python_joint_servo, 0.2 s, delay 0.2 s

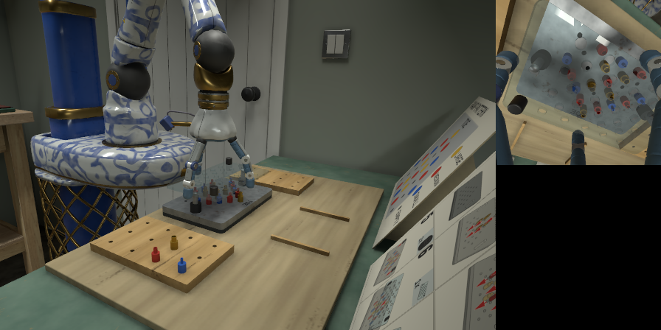R joints -1 21 -21 124 12 38 -118, 407 -108 82, -2 1 -100, 1 100 1, 140, tips 0 -77 148, 68 39 147, -68 38 147. Torso joints 508. Base. Camera 764 -625 301, -45 85 -28, 88 48 3
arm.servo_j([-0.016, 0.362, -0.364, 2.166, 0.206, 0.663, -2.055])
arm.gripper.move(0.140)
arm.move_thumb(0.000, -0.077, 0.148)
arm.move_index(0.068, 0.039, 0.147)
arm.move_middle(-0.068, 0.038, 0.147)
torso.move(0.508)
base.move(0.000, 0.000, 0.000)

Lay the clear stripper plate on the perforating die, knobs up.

arm.servo_j([-0.001, 0.386, -0.350, 2.172, 0.222, 0.636, -2.073])
arm.gripper.move(0.125)
arm.move_thumb(0.000, -0.068, 0.149)
arm.move_index(0.049, 0.032, 0.151)
arm.move_middle(-0.050, 0.032, 0.151)
base.move(0.000, 0.000, 0.001)
